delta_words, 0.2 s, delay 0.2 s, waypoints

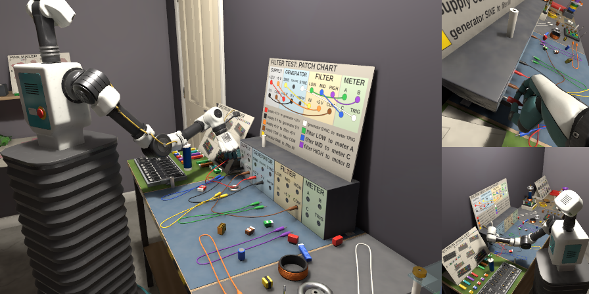R 52 540 1431, 22 94 28, 39 18 -90, 1, tips 18 35 106, 19 56 108, 7 45 62, -10 43 56, -22 42 50. Base. Camera 637, -1 32 95, 100 3 0

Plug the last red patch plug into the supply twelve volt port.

R right 3 away 2 cw 1 tipleft 1 close 1t502515492i503485490m500500501r500500500l500500500 B500500500
